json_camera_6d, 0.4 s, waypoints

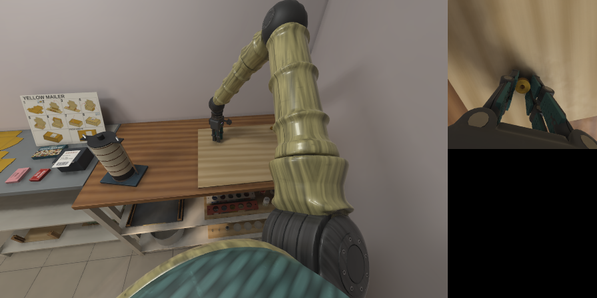R -39 -72 1024, -1 73 68, -44 61 -66, 24. Base. Head -44 43. Camera 676, 0 -73 -68
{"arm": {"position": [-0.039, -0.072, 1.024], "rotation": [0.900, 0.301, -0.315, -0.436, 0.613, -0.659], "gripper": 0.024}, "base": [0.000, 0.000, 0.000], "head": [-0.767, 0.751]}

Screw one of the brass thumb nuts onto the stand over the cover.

{"arm": {"position": [-0.041, -0.082, 1.014], "rotation": [0.898, 0.304, -0.319, -0.441, 0.610, -0.658], "gripper": 0.000}, "base": [0.000, 0.000, 0.000], "head": [-0.766, 0.751]}
